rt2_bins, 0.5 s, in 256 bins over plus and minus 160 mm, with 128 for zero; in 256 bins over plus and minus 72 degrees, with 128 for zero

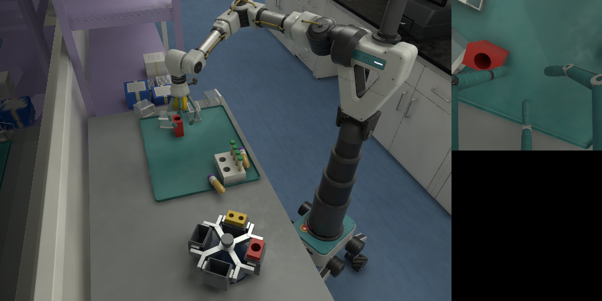R 413 -585 130, 1 0 -100, 47 88 1, 61, tips 0 -37 200, 32 18 199, -32 18 199. Base. Camera 1092 459 1054, -50 -56 -66, -75 66 1

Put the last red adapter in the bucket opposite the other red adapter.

0 112 75 125 128 128 134 165 128 128 128 128 128 128 128 128 128 128 128 128
